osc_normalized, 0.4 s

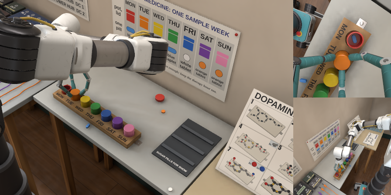R 417 29 854, 0 0 -100, 99 -17 0, 32, tips 0 -22 198, 19 11 198, -20 11 199. Base. Camera -352 -718 1805, 64 36 -68, 51 -86 2

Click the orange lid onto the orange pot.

[0.000, 0.001, -0.025, 0.000, 0.000, 0.000, 0.62, 0.006, -0.121, 0.032, 0.146, 0.085, 0.056, -0.168, 0.106, 0.068, 0.000, 0.000, 0.000]
